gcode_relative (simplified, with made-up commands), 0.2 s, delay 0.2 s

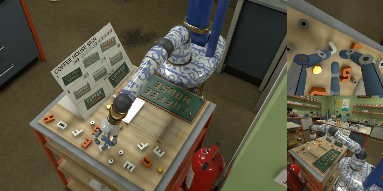R 771 -8 64, 35 -23 -91, -13 -97 20, 22, tips 0 -19 146, 16 9 146, -16 9 146. Base. Camera 1217 479 1209, -53 -32 -79, -54 84 1

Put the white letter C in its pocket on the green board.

G91 G1 X1.7 Y-0.7 Z-14.1 A0.0 B0.0 C-0.5 S21.9
